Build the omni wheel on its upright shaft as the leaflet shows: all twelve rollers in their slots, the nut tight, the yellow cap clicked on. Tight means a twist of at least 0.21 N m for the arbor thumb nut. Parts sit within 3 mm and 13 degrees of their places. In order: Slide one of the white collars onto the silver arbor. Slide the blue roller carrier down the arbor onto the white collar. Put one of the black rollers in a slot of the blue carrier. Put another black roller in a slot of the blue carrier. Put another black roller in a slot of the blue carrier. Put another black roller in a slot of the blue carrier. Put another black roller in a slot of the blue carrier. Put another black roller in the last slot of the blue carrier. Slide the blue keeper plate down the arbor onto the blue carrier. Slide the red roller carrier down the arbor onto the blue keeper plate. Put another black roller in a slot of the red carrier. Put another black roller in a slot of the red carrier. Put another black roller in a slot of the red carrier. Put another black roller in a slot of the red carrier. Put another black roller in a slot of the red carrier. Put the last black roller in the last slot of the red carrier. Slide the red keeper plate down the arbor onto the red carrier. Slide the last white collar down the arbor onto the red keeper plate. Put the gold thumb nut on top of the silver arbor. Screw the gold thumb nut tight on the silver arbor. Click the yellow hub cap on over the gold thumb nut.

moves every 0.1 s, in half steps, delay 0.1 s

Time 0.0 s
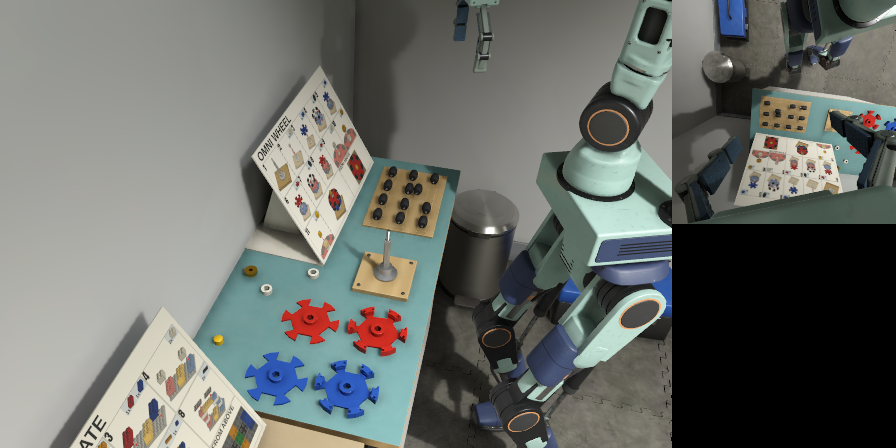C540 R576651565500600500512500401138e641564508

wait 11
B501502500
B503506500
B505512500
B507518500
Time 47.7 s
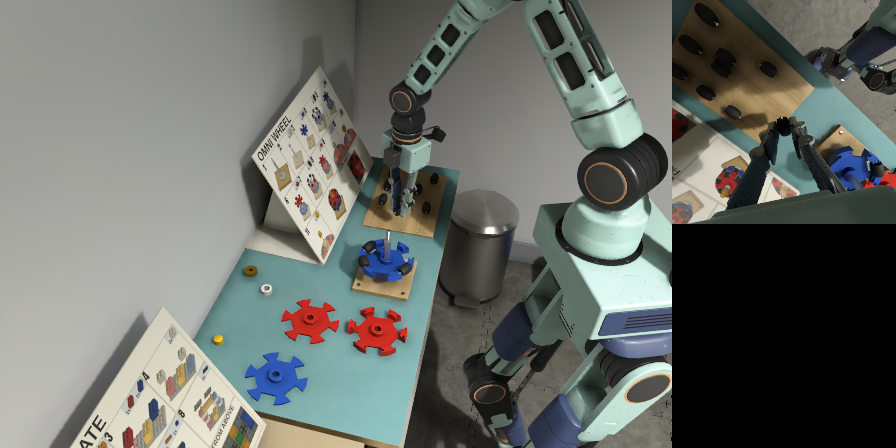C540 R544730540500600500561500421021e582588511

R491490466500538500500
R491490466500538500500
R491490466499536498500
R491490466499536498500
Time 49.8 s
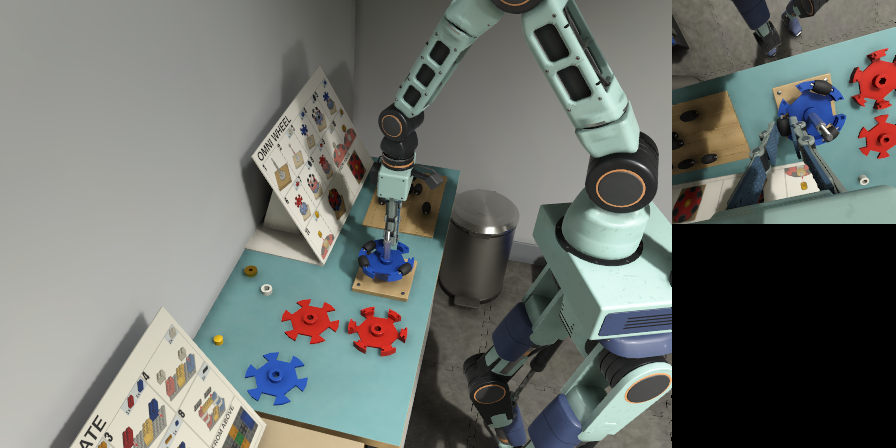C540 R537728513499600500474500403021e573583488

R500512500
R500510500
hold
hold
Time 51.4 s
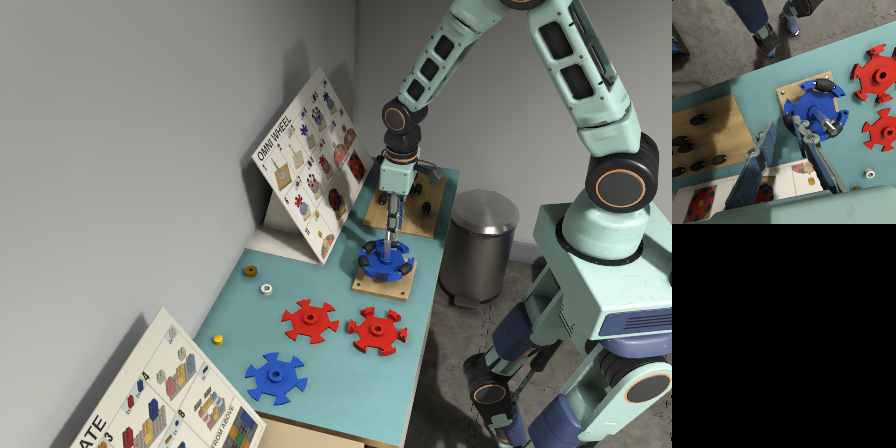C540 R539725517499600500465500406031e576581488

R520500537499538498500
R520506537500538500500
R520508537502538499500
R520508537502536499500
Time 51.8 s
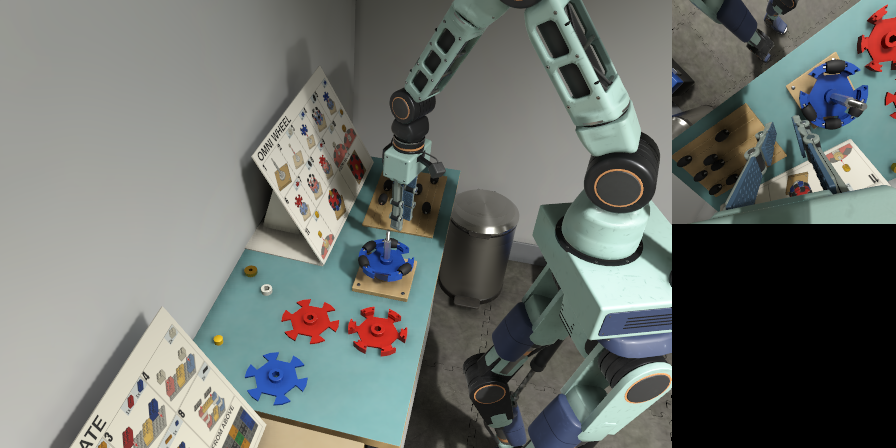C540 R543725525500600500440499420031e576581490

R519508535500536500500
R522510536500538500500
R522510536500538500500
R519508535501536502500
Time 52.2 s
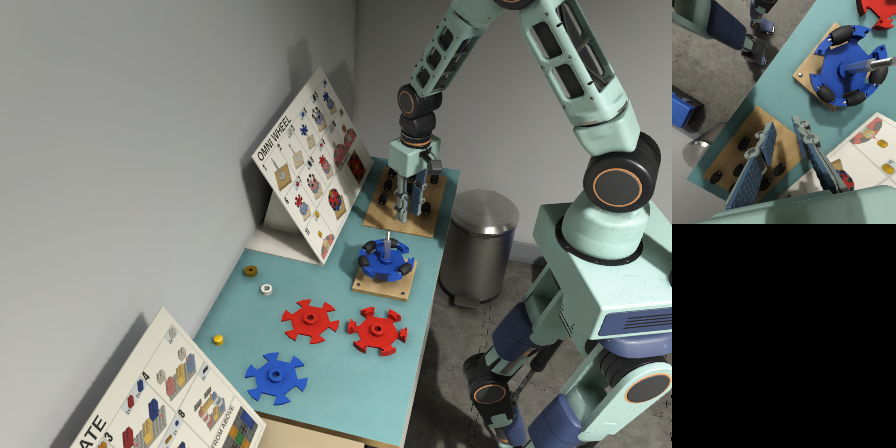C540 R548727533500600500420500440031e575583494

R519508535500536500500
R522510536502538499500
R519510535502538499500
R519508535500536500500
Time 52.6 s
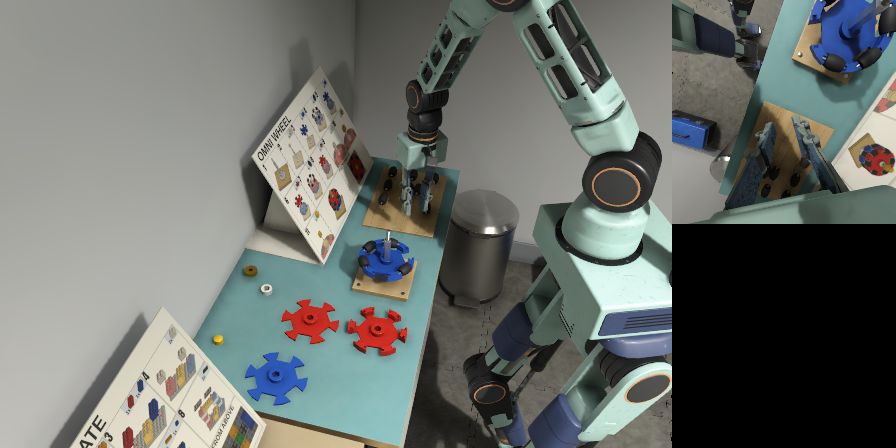C540 R552729541500600500406500465031e574585497

R522510536500536500500
R522510536500538500500
R520510532500538500500
R520512537500536500500
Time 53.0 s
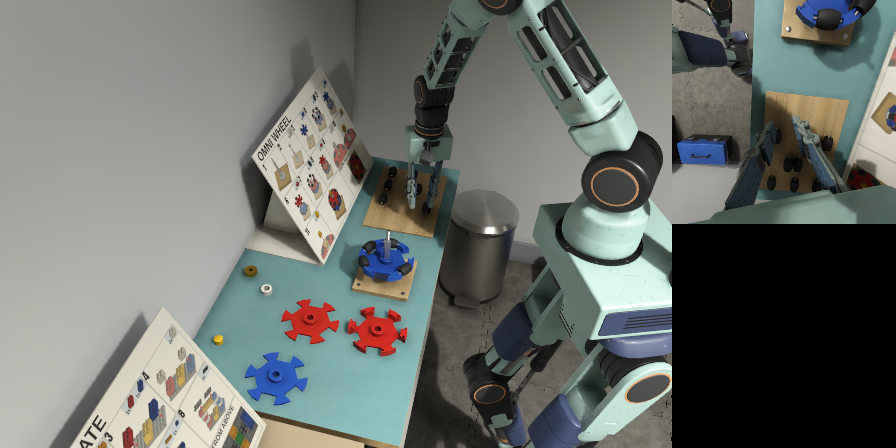C540 R557731548500600499400500493031e573588502

R521514539503534501500
R517516532502524499500
R516516526500514500500
R509510515500506500500
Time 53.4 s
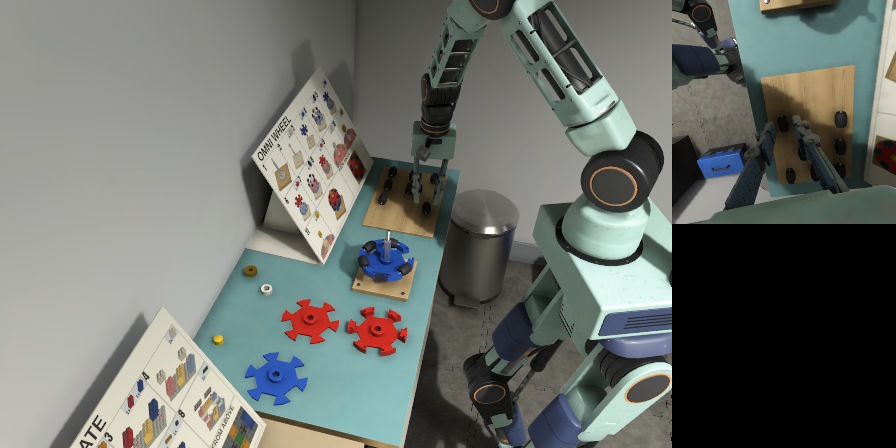C540 R561735556500600500401500515031e572592506

hold
hold
hold
R499516498
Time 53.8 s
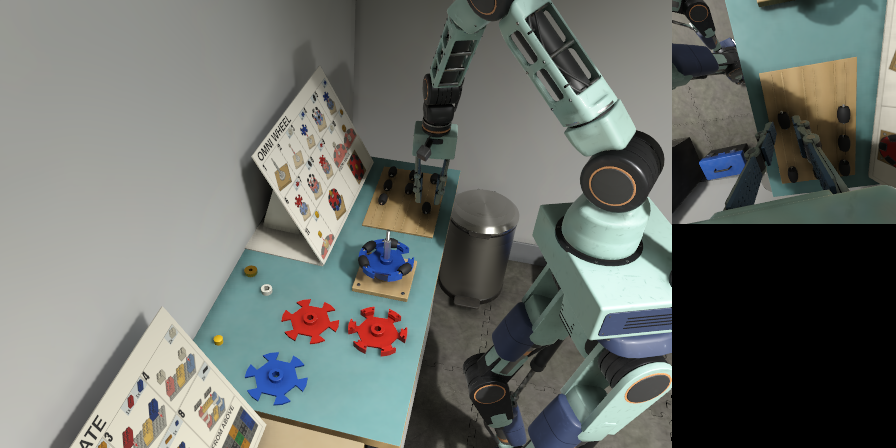C540 R562735557500600500401500517031e572593508

R498528497
R499530498
R499522498
R500512500
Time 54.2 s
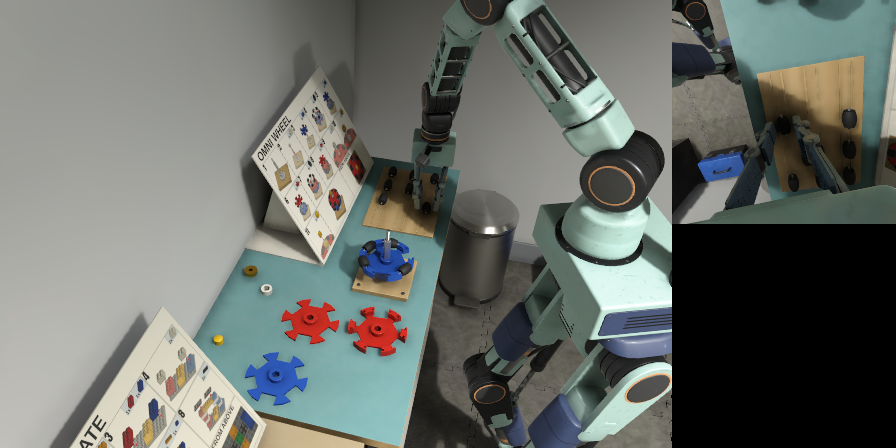C540 R562741556500600500401500517031e570596510

hold
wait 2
R500500500500500500469
hold
hold
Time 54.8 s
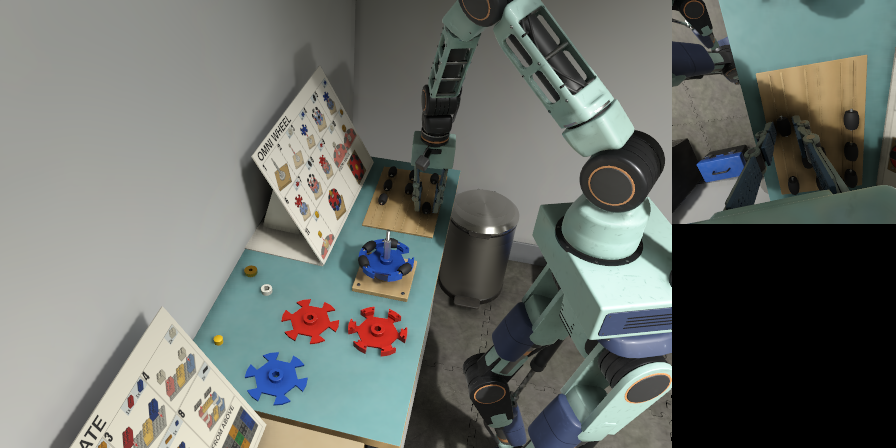C540 R562742557500600500401500517031e570597511

hold
hold
hold
R500490496
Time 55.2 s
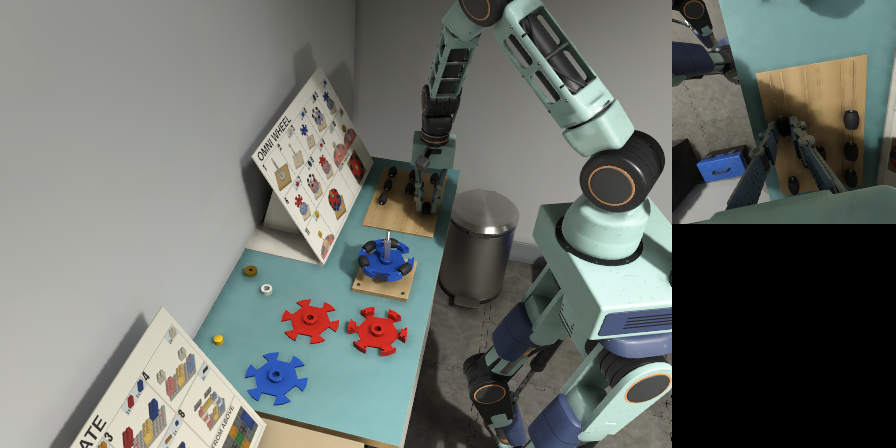C540 R562742557500600500401500517021e570597511

R497476488501498502500
R491466466500492500500
R480464437500486500500
R472466416500482500500
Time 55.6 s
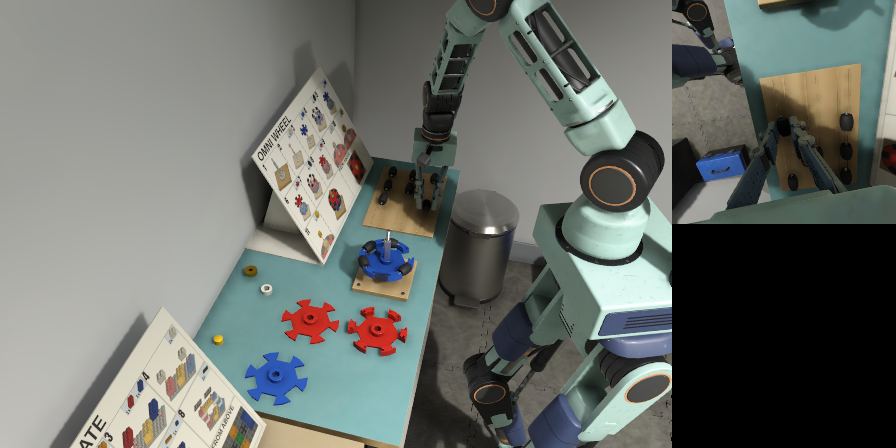C540 R561737553499600500401499514021e571593507

R472472409499478498500
R471476407499476498500
R471476407497476499500
R471476407497476499500
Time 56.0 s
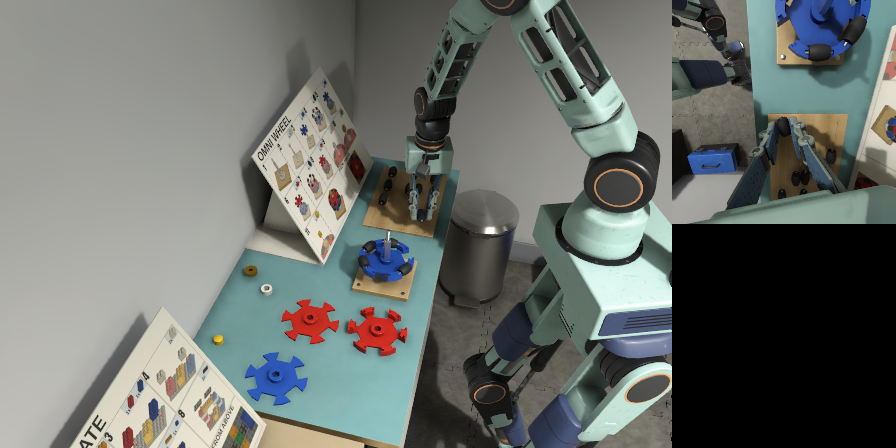C540 R555731534499600501400499498021e573585493

R471476407500476500500
R472482412500480500500
R475490421497482499500
R482500440497488499500
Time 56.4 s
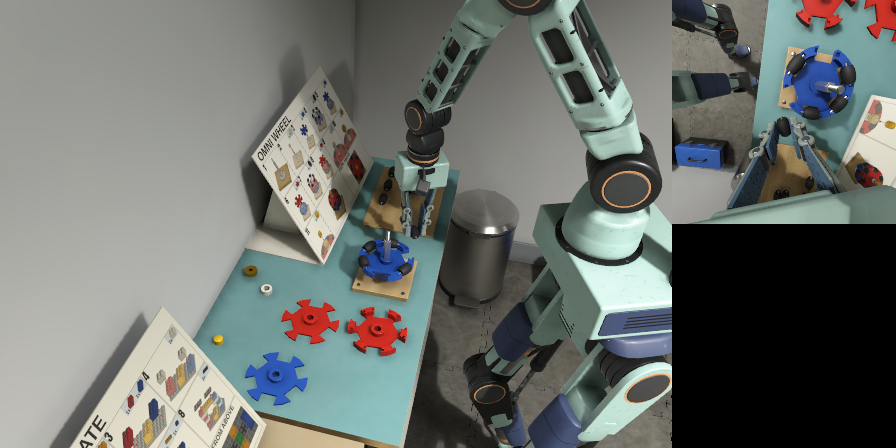C540 R548726513499600501402500481021e575579479

R490508464498494501500
R494510483
hold
R500502500
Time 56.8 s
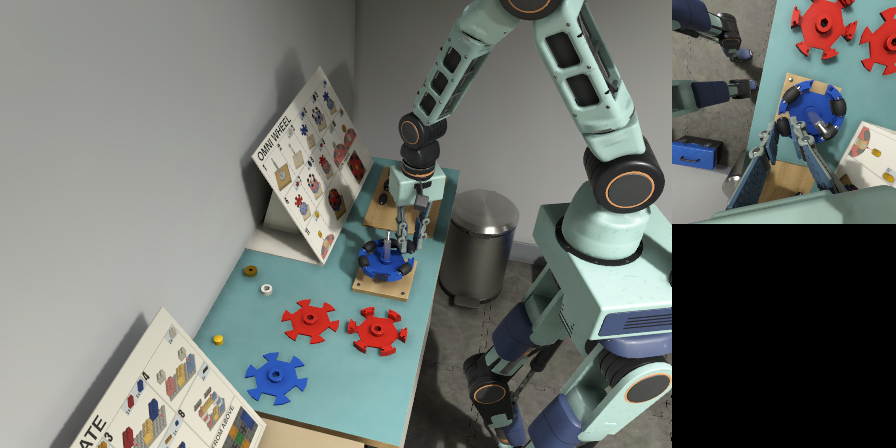C540 R545727504499600500403499475021e575579475

hold
hold
R500508500
R499514498
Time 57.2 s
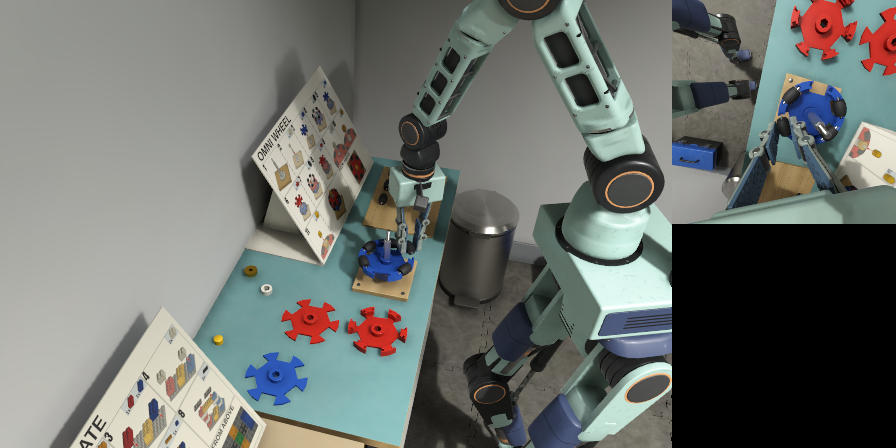C540 R545727504499600500403499475021e575579476

R499516498
R500514500
R500512500
R500508500
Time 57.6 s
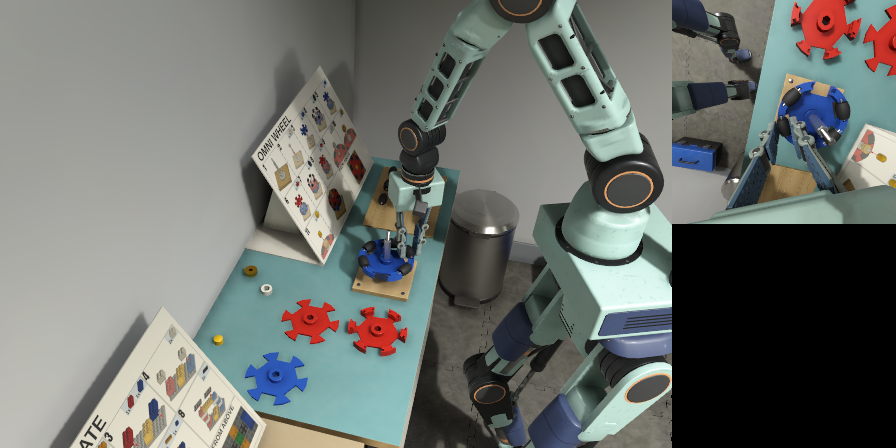C540 R545730504499600500403499475021e572581477

hold
hold
R500500500
hold
R500500500500500500510
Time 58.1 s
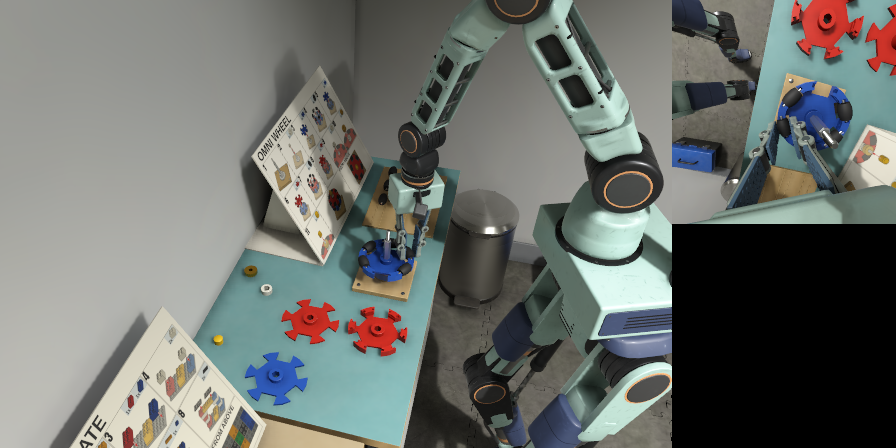C540 R545731504499600500403499475021e571582478

hold
hold
hold
R500498500
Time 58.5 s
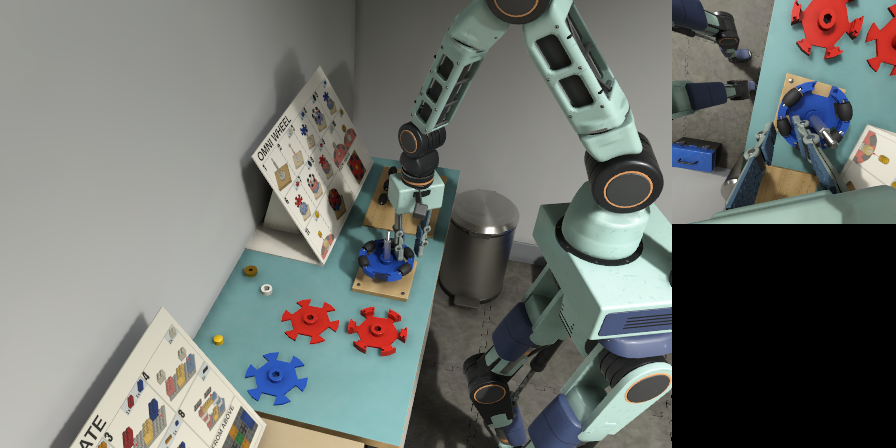C540 R545731504499600500403499475031e571582478

R499482503
R499468510500502500500
R493468539500508500500
R487478571500516500500
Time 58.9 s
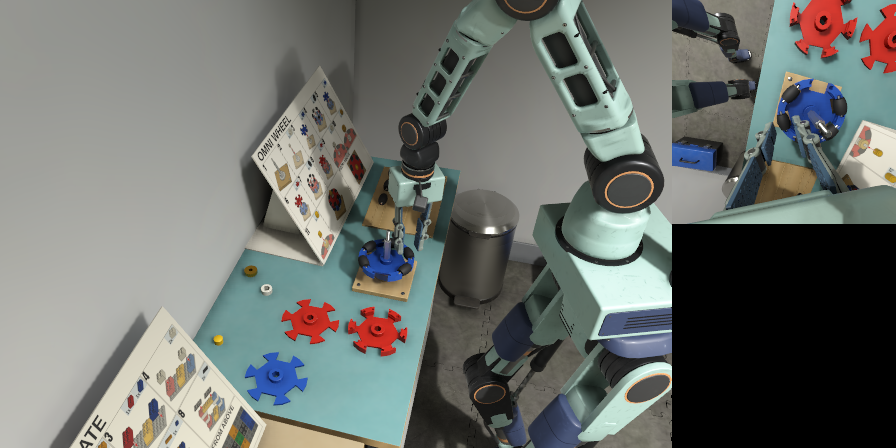C540 R545727506499600500403499476031e574580476

R484496589499522498500
R486510595500524500500
R486516595502526499500
R486516595502526499500
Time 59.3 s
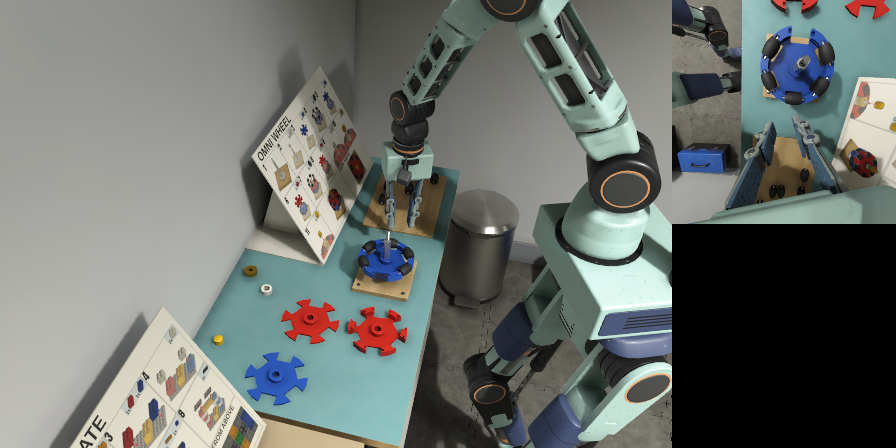C540 R542726526499600500400499493031e571583483

R483518595501526502500
R485518594501526502500
R485518594501526502500
R484518592501524502500
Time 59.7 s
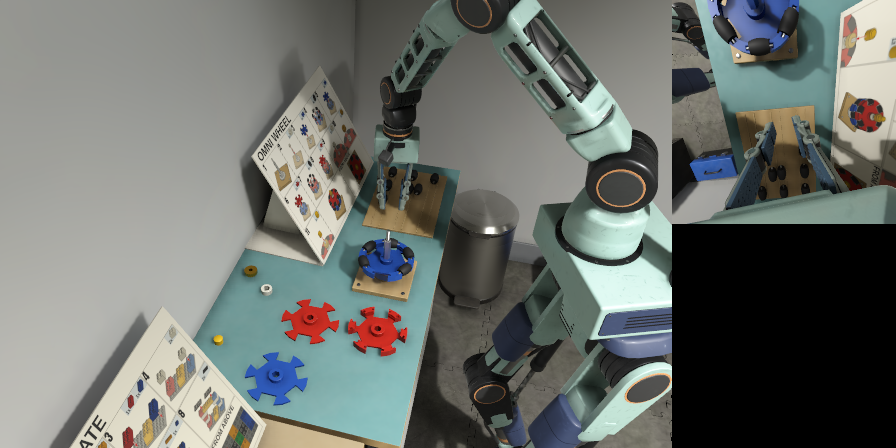C540 R539730546500600499401500513031e564592494

R487518583501520502500
R490518567503516501500
R492516545503510501500
R495514526
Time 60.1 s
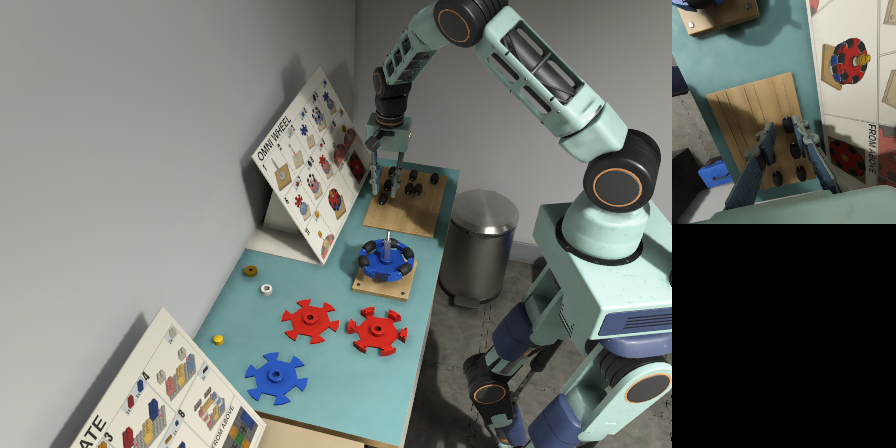C540 R536734563500600500404500527031e560602504

R497508511
hold
R500500500
hold
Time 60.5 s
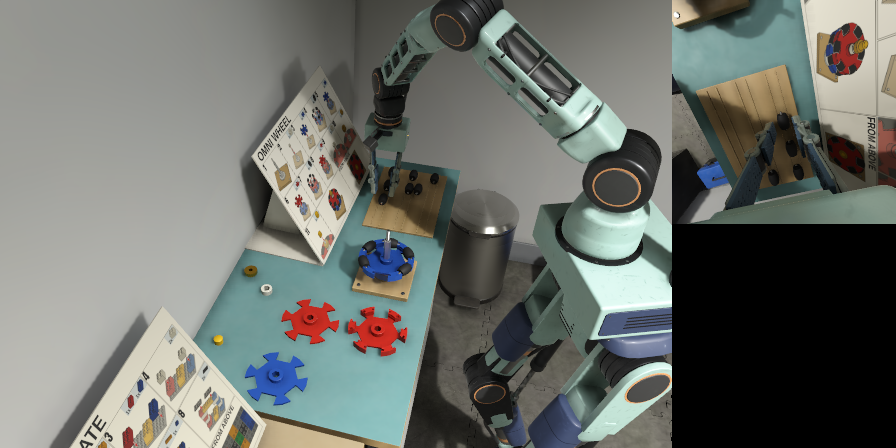C540 R536735565499600500404499527031e559605506

R500502500
R502514499
R502526499
R500528500
R499522498
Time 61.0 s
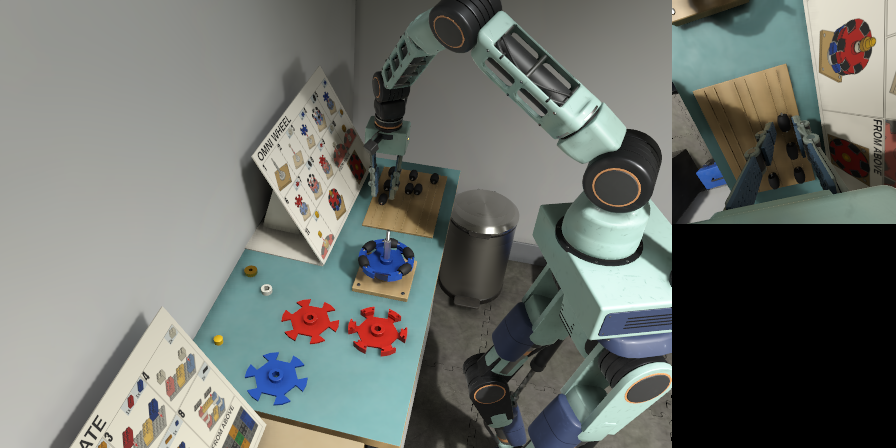C540 R536738565500600500404499527031e558607507

R499512498
hold
hold
hold
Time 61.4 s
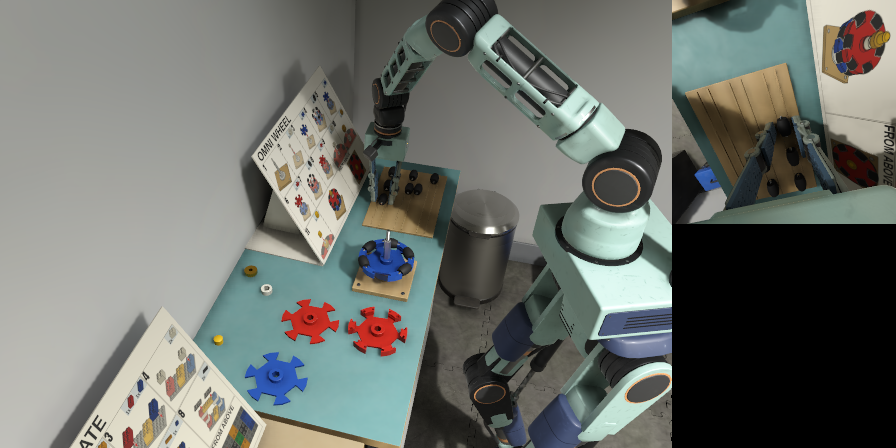C540 R536741565499600500404499527031e558608508

R500500500500500500469
hold
hold
hold
hold
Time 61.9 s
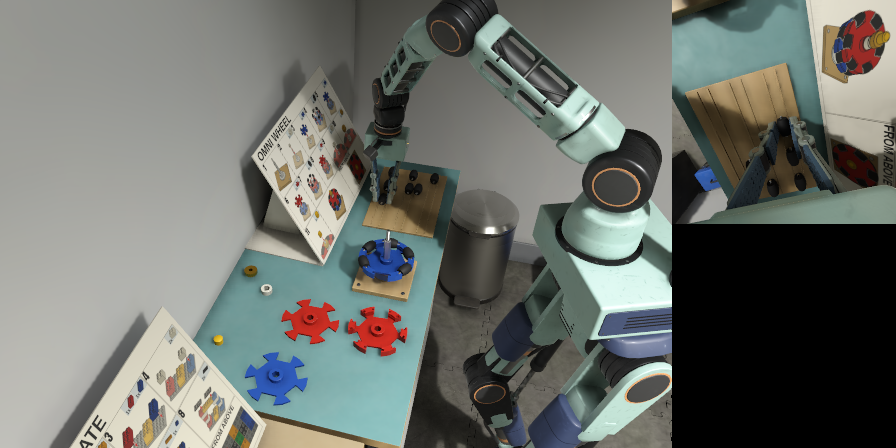C540 R536741565499600500404499527021e558608508

hold
R500490496500498500500
R497474488
R491464470500490500500
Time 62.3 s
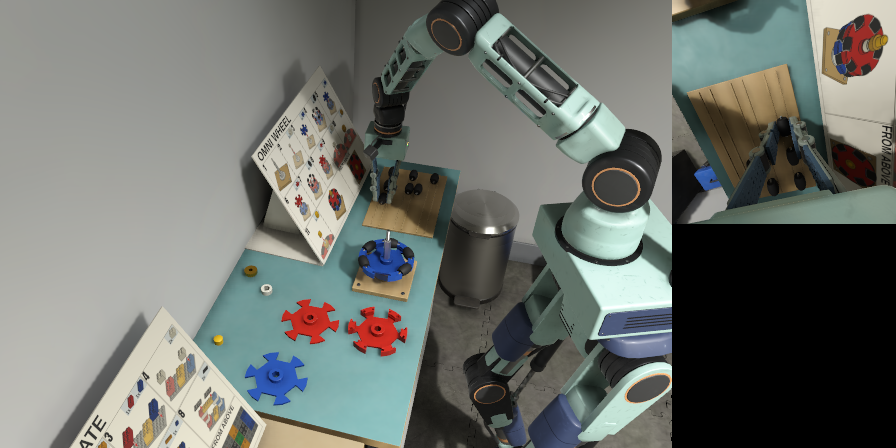C540 R536740565499600500404499527020e558608507

R485464446499478498500
R484468435499470498500
R483474438500468500500
R482480440500466500500
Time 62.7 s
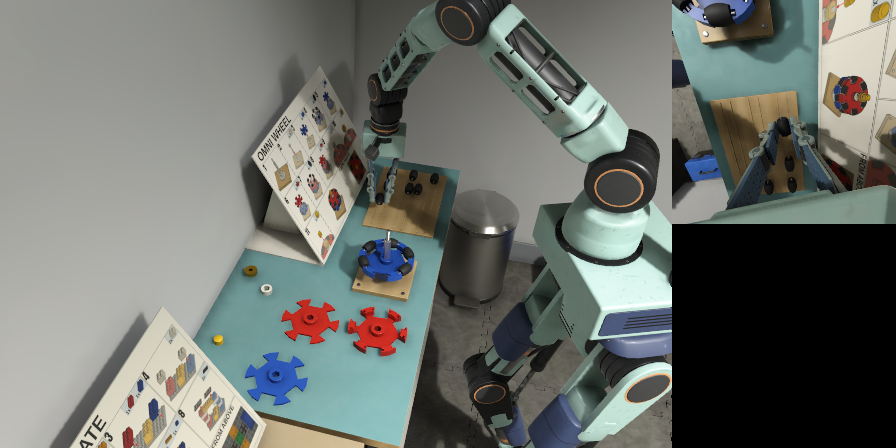C540 R533732553499600501400499509021e560600500

R483480438499466498500
R483480438499464498500
R484480439499464498500
R484482439497466499500
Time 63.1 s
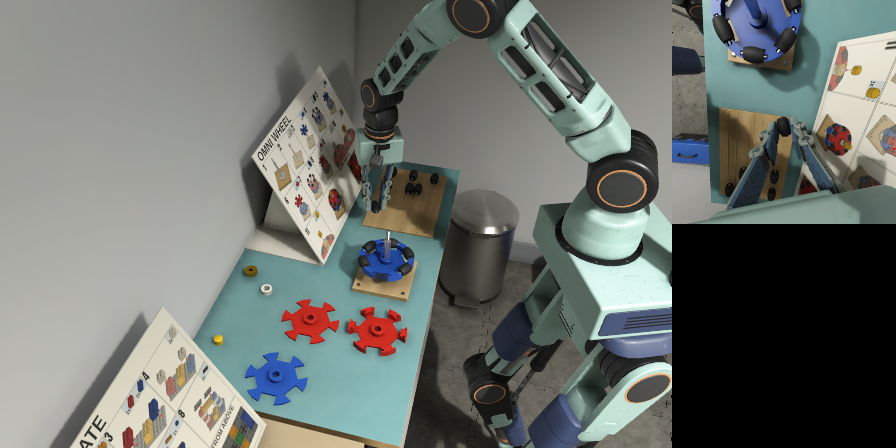C540 R529728540499600501402500483021e562593492

R482480440498466501500
R484480439500464500500
R484480439500466500500
R484482439499466498500
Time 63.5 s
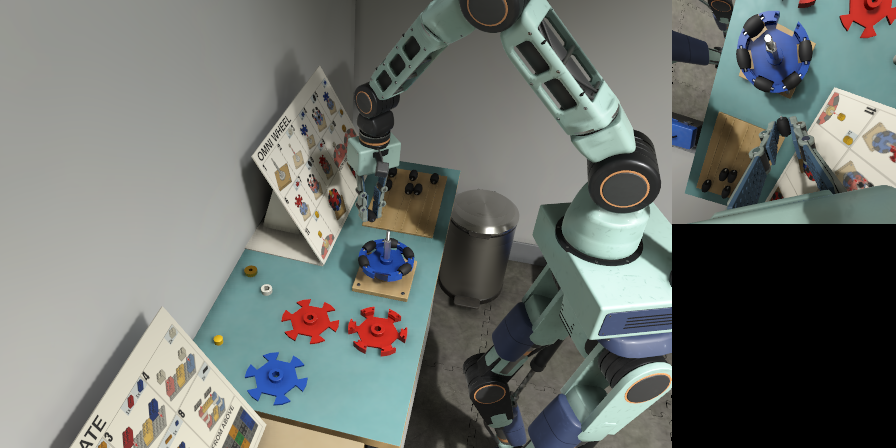C540 R525724526499600500410500457021e565588485

R482480440499464498500
R484480439500464500500
R489480439500466500500
R493480439497466499500
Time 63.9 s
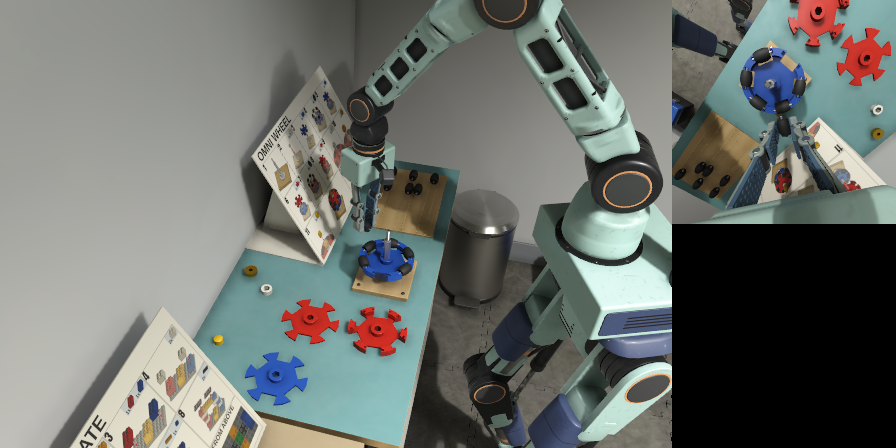C540 R522719513499600501424500434020e568584479

R499482437497466499500
R508482441500466500500
R520482441500464500500
R530490446500466500500
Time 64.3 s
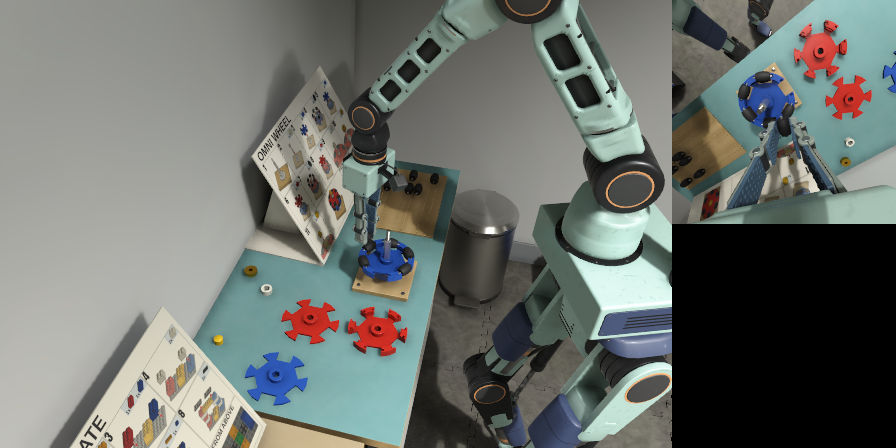C540 R522715500499600500444500417020e573580474

R535506453499466498500
R531528462499468498500
R522552475500472500500
R513556487500480500500
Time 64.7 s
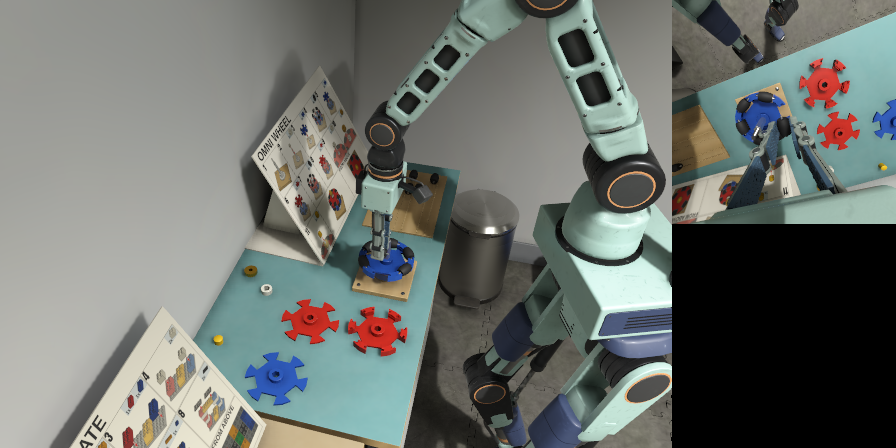C540 R529719490500600500467500406021e577577472

R506544494
R502524499
R500510500498500501500
hold
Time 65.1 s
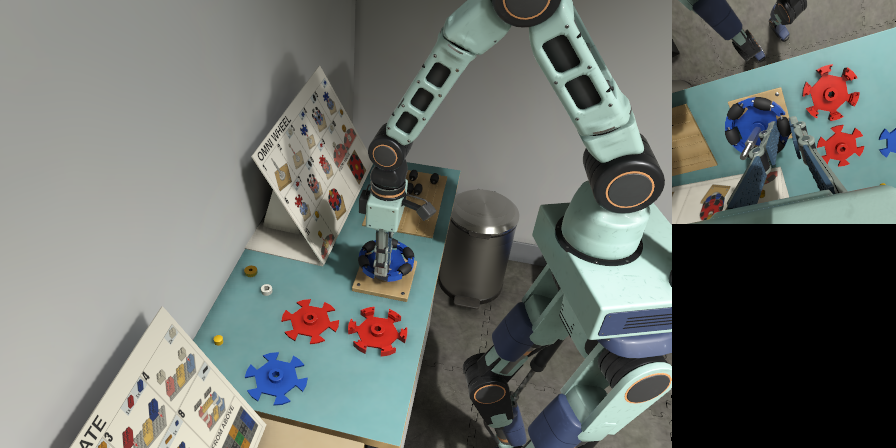C540 R530727489500600500473500404020e572581473

hold
hold
R498506501
R499512503502498499500
R499516503
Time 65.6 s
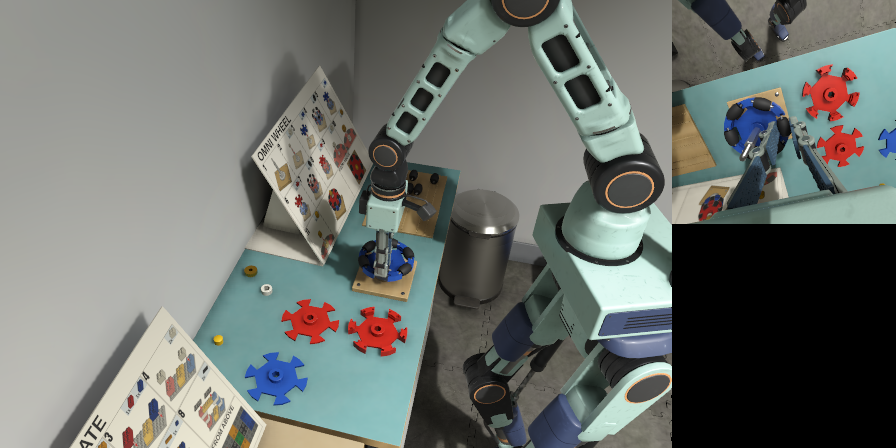C540 R530727489500600499473499404021e571581474

R500514500
R500512500
R500508500
hold
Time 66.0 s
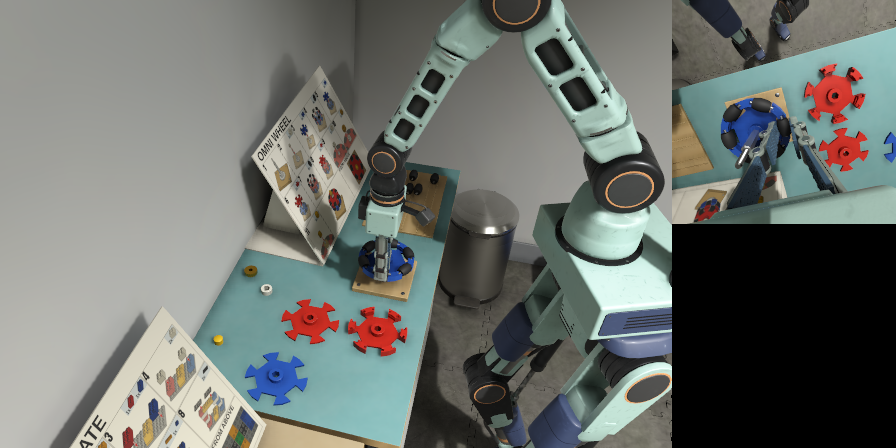C540 R530731489500600500474500403021e568583474

hold
R500500500500500500521
hold
hold
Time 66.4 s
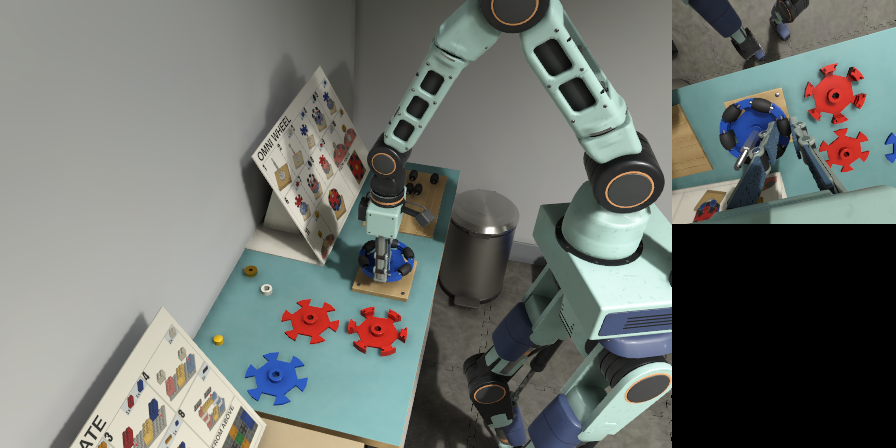C540 R530731489500600500474500403024e568584474

hold
R500498500
R497482499
R492466491
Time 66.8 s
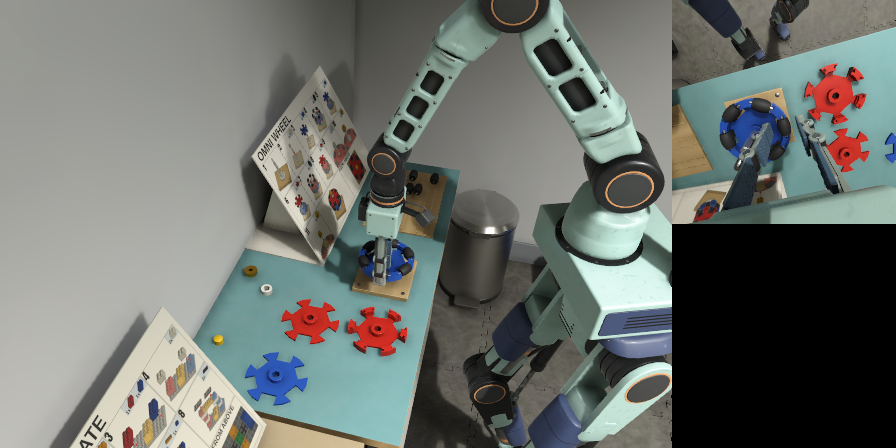C540 R530731489500600500474500403042e568584474

R471468468500498500500
R447482444500496500500
R437500431500494500500
R435512427500492500500
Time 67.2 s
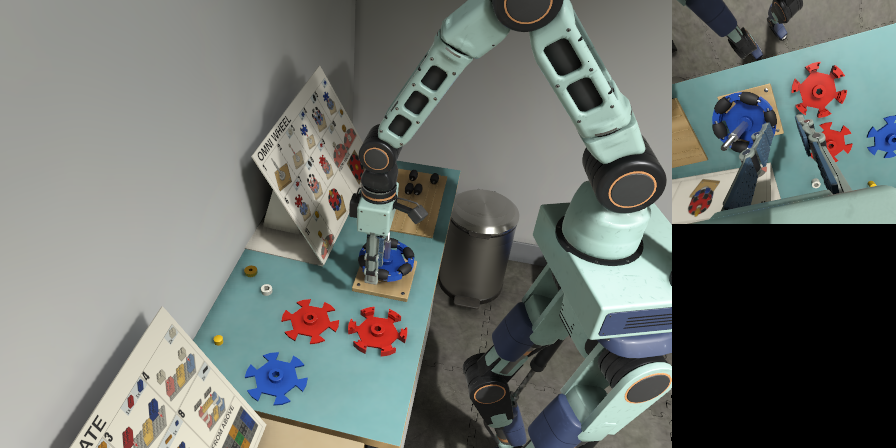C540 R524725483500600500475500403042e570582469

R435518427500492500500
R433520429498492501500
R433520429498492501500e463538459
R434520430498492501500
